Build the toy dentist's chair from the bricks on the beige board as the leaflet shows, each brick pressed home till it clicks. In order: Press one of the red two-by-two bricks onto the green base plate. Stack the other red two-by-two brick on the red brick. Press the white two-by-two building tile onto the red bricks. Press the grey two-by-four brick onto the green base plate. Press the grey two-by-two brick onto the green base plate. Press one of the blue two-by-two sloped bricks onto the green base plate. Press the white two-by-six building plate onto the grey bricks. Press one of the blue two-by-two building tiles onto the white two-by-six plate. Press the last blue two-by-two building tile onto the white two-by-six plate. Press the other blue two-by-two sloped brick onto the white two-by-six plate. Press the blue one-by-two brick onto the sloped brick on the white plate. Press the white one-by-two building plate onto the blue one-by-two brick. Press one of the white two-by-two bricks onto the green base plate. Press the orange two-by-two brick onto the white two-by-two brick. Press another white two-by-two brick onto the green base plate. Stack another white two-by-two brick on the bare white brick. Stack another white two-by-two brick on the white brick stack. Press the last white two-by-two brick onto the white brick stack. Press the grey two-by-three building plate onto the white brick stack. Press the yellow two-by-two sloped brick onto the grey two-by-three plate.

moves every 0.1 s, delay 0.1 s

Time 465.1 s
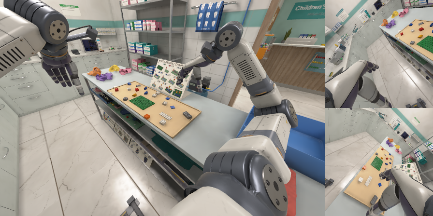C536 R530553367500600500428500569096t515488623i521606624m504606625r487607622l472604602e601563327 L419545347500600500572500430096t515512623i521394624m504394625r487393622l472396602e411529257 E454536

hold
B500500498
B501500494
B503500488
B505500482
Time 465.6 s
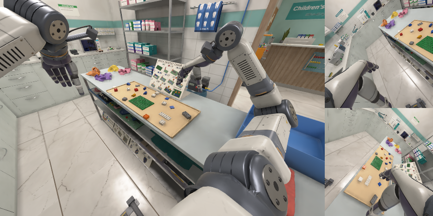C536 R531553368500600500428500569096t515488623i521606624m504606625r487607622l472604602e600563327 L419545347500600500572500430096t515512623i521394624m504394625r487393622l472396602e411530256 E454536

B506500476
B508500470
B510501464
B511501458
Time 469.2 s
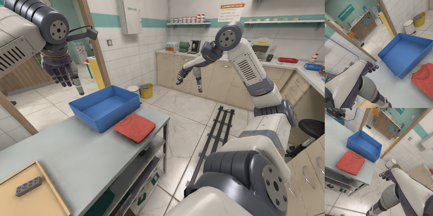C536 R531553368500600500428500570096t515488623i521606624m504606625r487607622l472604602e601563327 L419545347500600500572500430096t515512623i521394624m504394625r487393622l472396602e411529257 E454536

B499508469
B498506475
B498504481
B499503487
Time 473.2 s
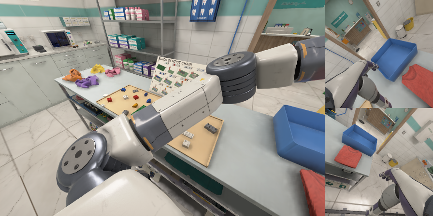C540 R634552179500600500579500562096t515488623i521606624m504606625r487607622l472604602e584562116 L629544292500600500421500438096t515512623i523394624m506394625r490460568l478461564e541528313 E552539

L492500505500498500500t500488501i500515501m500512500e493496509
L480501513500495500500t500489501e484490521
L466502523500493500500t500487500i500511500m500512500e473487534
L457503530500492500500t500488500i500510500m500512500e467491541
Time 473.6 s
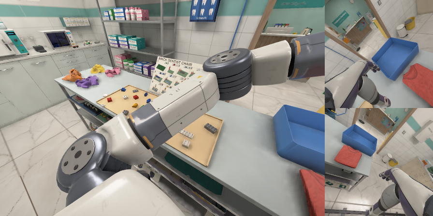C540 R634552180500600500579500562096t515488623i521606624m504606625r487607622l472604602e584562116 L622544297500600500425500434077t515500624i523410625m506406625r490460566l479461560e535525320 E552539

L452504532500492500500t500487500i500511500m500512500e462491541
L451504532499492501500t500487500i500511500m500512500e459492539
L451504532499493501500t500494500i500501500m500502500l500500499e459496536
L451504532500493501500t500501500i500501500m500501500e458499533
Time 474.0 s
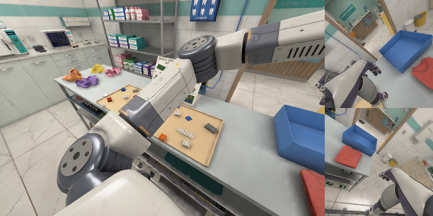C540 R634552179500600500579500562096t515488623i521606624m504606625r487607622l472604602e584562115 L605546308501600500432500427050t515486624i523421626m506420625r490460566l479461560e519523336 E552539

L451504533500492501500t500499500i500502500m500502500e454495529
L451504533500492501500t501485498i500510499m500510498r500500498l500500499e453495525
L451504532500492501500t500496500i500503500m500504500r501500500l501500500e450493522
L452505531500493501500e450496519
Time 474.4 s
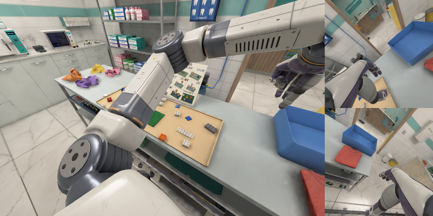C540 R634552179500600500579500562096t515488623i521606624m504606625r487607622l472604602e584562116 L586547321501600500440500420038t516478624i523426625m506425624r490460565l478461559e500521347 E552539

L452504532500492501500r500500501l500500501e451502518
L452506532499492501500e452509517
L452505532500492500500e451512515
L452506532500493500500e451514512
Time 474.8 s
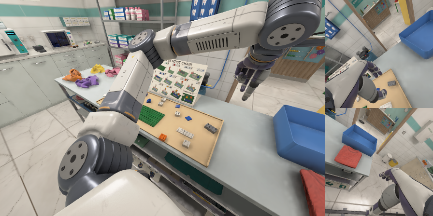C540 R634552179500600500579500562096t515488623i521606624m504606625r487607622l472604602e584562116 L566550334500600499449500414043t515482624i523424626m506424625r490460566l478461560e481523354 E552539

L452506532500493501500e451515509
L452506532500492501500
L452507532500492501500
L452507532500492500500
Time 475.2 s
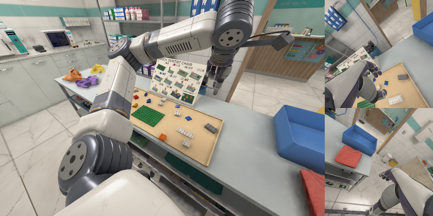C540 R634552179500600500579500562096t515488623i521606624m504606625r487607622l472604602e584562116 L547552347500600500458500409043t515482624i523424626m506424625r490460566l478461560e461530357 E552539

L452508532500493501500
L452508532500492501500
L453509531500492500500
L453509531500492500500
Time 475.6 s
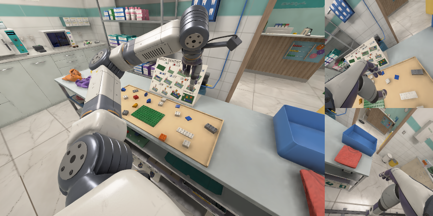C540 R634552179500600500579500562096t515488623i521606624m504606625r487607622l472604602e584562116 L528555360500600500468500405043t515482624i523424626m506424625r490460566l478461560e443539355 E552539

L452510532500493501500
L452511532500493501500
L452512532501492500500
L452513531501492500500
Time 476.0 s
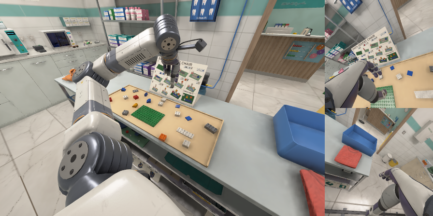C540 R634552179500600500579500562096t515488623i521606624m504606625r487607622l472604602e584562116 L506560374500600499479500402043t515482624i523424626m506424625r490460566l478461560e427549349 E552539

L453514531500492500500
L453516531500492500500
L455520530500492500500
L456525529501492501500e475519477
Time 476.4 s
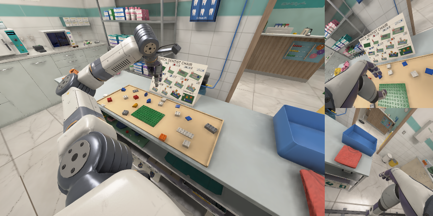C540 R634552179500600500579500562096t515488623i521606624m504606625r487607622l472604602e584562116 L490565385501600499489500401043t515482624i523424626m506424625r490460566l478461560e414556341 E552539

L466527522
L477526515
L489518507500499500500
L496508503
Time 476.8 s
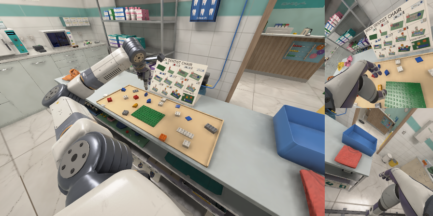C540 R634552179500600500579500562096t515488623i521606624m504606625r487607622l472604602e584562115 L477576393500600500495500400043t515482624i523424626m506424625r490460566l478461560e408562334 E552539

hold
hold
hold
L494502510500507500500
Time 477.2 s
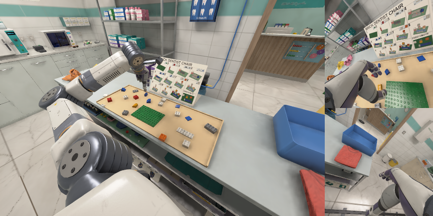C540 R634552179500600500579500562096t515488623i521606624m504606625r487607622l472604602e584562116 L477577393500600500495500400043t515482624i523424626m506424625r490460566l478461560e407562334 E552539

L486506521500514500500
L477510533500518500500
L473513539500518500500
L472515542500517500500e498505497
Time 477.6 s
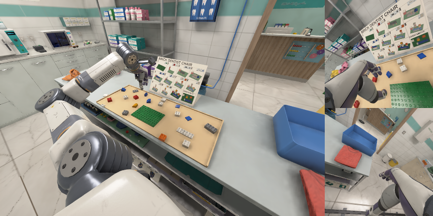C540 R634552179500600500579500562096t515488623i521606624m504606625r487607622l472604602e584562116 L470580405500600499474499404043t515482624i523424626m506424625r490460566l478461560e405563331 E552539

L472517542501517500500
L472518541501518499500
L472521540501518500500
L473524539501517500500
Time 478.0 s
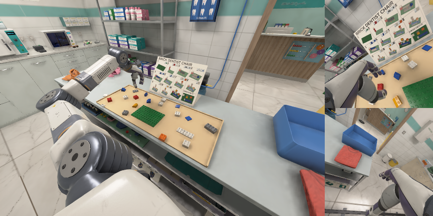C540 R634552179500600500579500562096t515488623i521606624m504606625r487607622l472604602e584562116 L458587421500600499451499413043t515482624i523424626m506424625r490460566l478461560e407563333 E552539

L475528537501517500500
L478534534500518500500
L482537528500517500500
L487535520501511500500
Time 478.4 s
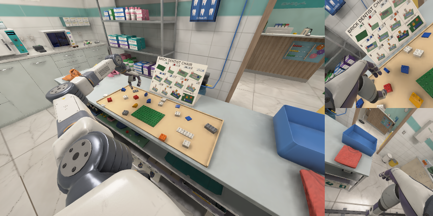C540 R634552179500600500579500562096t515488623i521606624m504606625r487607622l472604602e584562115 L449602436500600499430499429043t515482624i523424626m506424625r490460566l478461560e414559340 E552539

L492528511
L496516503
L499507500
hold
